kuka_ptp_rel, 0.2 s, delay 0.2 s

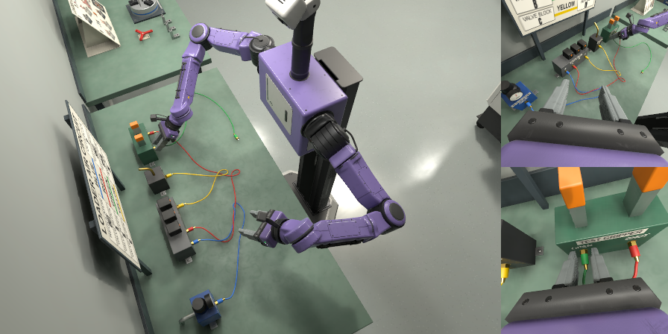R joints 84 59 70 110 13 57 66, 595 -256 917, 71 -1 -71, -1 -100 0, 27. L joints 146 114 59 119 91 93 -69, 420 363 1169, 45 -67 -59, -83 -56 0, 57. Torso joints 810. Base. Camera 545 753 2155, -18 -49 -85, -90 43 -5

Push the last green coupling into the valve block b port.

R: PTP_REL {A1 2.39, A2 3.66, A3 -0.18, A4 4.47, A5 1.92, A6 0.20, A7 -3.28}
L: PTP_REL {A1 0.02, A2 -0.06, A3 -0.06, A4 -0.04, A5 0.02, A6 -0.05, A7 0.02}
